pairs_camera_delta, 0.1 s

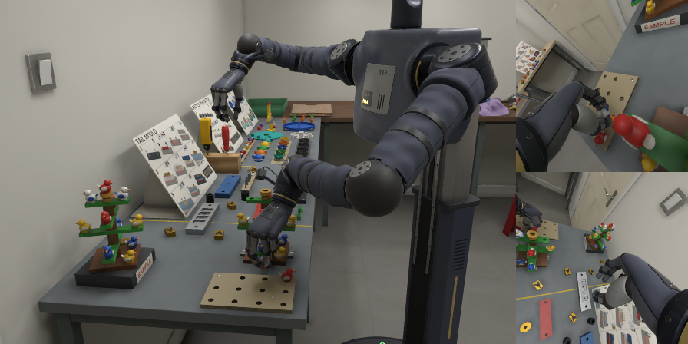R -82 -164 1292, 4 95 31, -70 25 -67, 25, tips 15 27 125, 24 67 125, 6 67 125, -10 40 66, -22 39 59. L 12 203 1025, 3 95 31, 71 -24 67, 15, tips 15 -30 124, 23 -61 125, 6 -61 125, -10 -41 57, -22 -42 51. Base. Camera 1374, -3 -95 -31

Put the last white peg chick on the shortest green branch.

R: position x=+0 y=+0 z=+0 thumb thumb_x=+0 thumb_y=+1 thumb_z=+0 index index_x=+0 index_y=-1 index_z=+0 middle middle_x=+0 middle_y=-1 middle_z=+0 ring ring_x=+0 ring_y=+0 ring_z=+0 little little_x=+0 little_y=+0 little_z=+0 | L: position x=-4 y=-15 z=-3 rotation rx=+0.4 ry=+9.1 rz=+2.7 grip=-15 thumb thumb_x=+1 thumb_y=-11 thumb_z=-3 index index_x=-1 index_y=+5 index_z=-1 middle middle_x=-1 middle_y=+6 middle_z=-2 ring ring_x=+0 ring_y=-1 ring_z=-1 little little_x=+0 little_y=+0 little_z=+0 | base forward=+0 left=+0 turn_left=+0.0
